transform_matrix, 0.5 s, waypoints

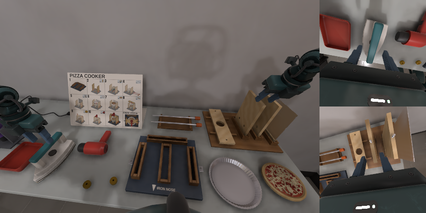R 590 -377 1004, 43 1 -90, 1 -100 -1, 40. L 368 514 890, 0 -1 -100, 2 -100 1, 60. Base. Camera 115 10 1297, 78 9 -61, 11 -99 0
right matrix: 0.904 0.007 0.427 0.590 0.003 -1.000 0.010 -0.377 0.427 -0.008 -0.904 1.004; gripper: 0.040
left matrix: 1.000 0.016 0.004 0.368 0.016 -1.000 -0.006 0.514 0.004 0.007 -1.000 0.890; gripper: 0.060
base: 0.000 0.000 0.000

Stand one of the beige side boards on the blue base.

right matrix: 0.908 0.008 0.418 0.617 0.010 -1.000 -0.004 -0.380 0.418 0.008 -0.908 0.939
left matrix: 1.000 0.008 -0.013 0.368 0.008 -1.000 0.000 0.511 -0.013 0.000 -1.000 0.843
